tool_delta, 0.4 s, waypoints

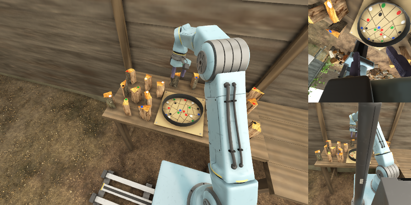R 105 459 547, -16 95 -28, 87 27 41, 58. Base. Camera 732, 0 79 62, 100 0 0

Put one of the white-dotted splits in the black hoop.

R549499544473497429500 B500500500
